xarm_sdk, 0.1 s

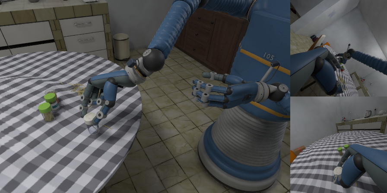R 1035 -49 134, 59 33 -74, 48 -88 -1, 22, tips 29 44 197, 28 110 200, 11 72 101, -19 69 90. L 552 -1 189, 46 -89 0, -89 -46 0, 70, tips 26 -27 197, 37 -122 200, 7 -123 199, -22 -124 194. Camera 1079 508 625, -35 -71 -61, -90 44 0
right.set_servo_cartesian([1035.2, -48.6, 134.3, -179.0, -42.4, 28.2])
right.set_gripper_position(120)
right.move_thumb(29.4, 43.7, 197.4)
right.move_index(28.1, 110.3, 199.6)
right.move_middle(10.7, 72.0, 101.4)
right.move_ring(-18.6, 68.8, 89.6)
left.set_servo_cartesian([552.4, -1.5, 189.2, 36.7, -89.9, 80.9])
left.set_gripper_position(386)
left.move_thumb(25.9, -26.9, 197.5)
left.move_index(36.9, -122.4, 199.6)
left.move_middle(7.2, -122.7, 199.2)
left.move_ring(-22.0, -123.6, 193.8)

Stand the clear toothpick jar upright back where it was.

right.set_servo_cartesian([1057.1, -46.1, 100.8, -179.6, -44.4, 30.8])
right.set_gripper_position(37)
right.move_thumb(30.9, 65.2, 191.5)
right.move_index(30.9, 88.1, 193.9)
right.move_middle(10.8, 71.6, 102.0)
right.move_ring(-18.6, 68.8, 89.5)
left.set_servo_cartesian([552.2, -1.7, 189.3, 9.4, -89.8, 108.1])
left.set_gripper_position(389)
left.move_thumb(26.0, -26.6, 197.5)
left.move_index(36.9, -122.7, 199.6)
left.move_middle(7.3, -122.8, 199.2)
left.move_ring(-21.9, -123.3, 193.8)
